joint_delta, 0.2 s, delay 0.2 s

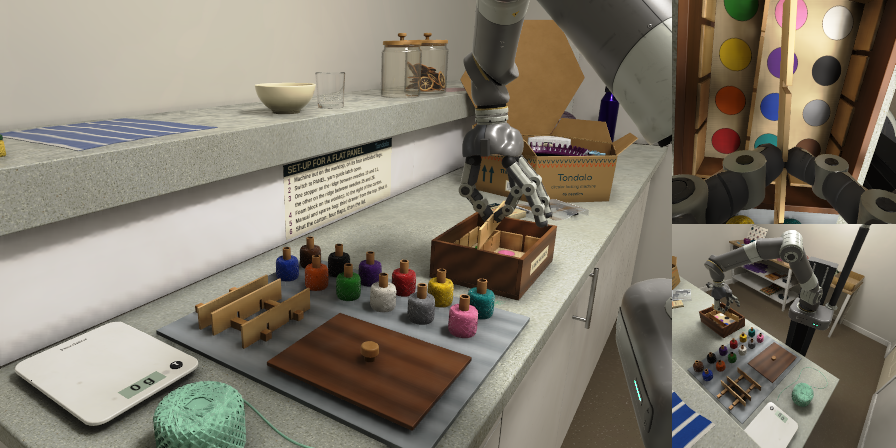R joints 20 39 -52 97 8 75 87, 338 -470 139, -10 2 -99, -98 14 10, 0, tips 0 -12 175, 30 95 176, 0 10 178, -30 95 176. Torso joints 804. Base. Camera 285 567 442, 33 -89 -31, -94 -35 -1

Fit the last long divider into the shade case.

R547504503493500498455500t500509496i500500500m500486494r500500501 B500500500
